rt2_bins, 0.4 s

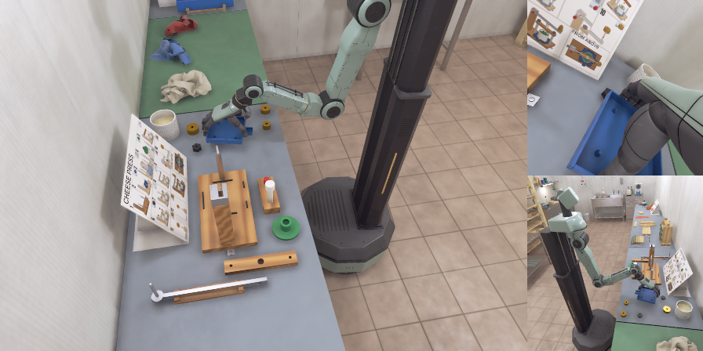R 601 71 925, 1 -1 -100, 99 -11 1, 115, tips 19 -28 140, 27 138 141, 5 138 143, -16 137 139. Base. Camera 436 1217 1969, 1 -66 -75, -100 2 -3

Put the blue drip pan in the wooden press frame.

0 153 170 185 124 119 156 0 128 128 128 128 128 128 128 128 128 128 128 128 128 128 128
